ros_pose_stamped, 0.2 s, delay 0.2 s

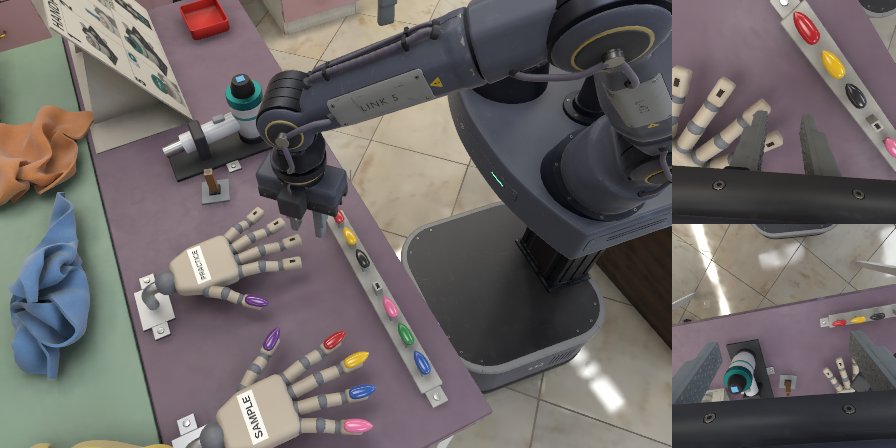R 368 -81 327, 0 0 -100, 0 100 0, 110. L 529 94 94, 0 0 -100, -77 64 0, 28. Base. Camera 604 519 716, -15 -55 -82, -94 33 -4
right_pose: {position: {x: 0.3685, y: -0.0812, z: 0.3268}, orientation: {x: 0.000, y: -1.000, z: 0.000, w: 0.001}}
right_gripper: {position: 0.1100}
left_pose: {position: {x: 0.5287, y: 0.0935, z: 0.0944}, orientation: {x: -0.425, y: 0.905, z: 0.000, w: 0.002}}
left_gripper: {position: 0.0277}
base: {forward: 0.0000, left: 0.0000, turn_left: 0.000}

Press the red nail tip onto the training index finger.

right_pose: {position: {x: 0.3684, y: -0.0816, z: 0.3268}, orientation: {x: 0.000, y: -1.000, z: 0.000, w: 0.000}}
left_pose: {position: {x: 0.4826, y: 0.0666, z: 0.0767}, orientation: {x: -0.675, y: 0.738, z: 0.000, w: 0.002}}
base: {forward: 0.0001, left: -0.0001, turn_left: 0.000}
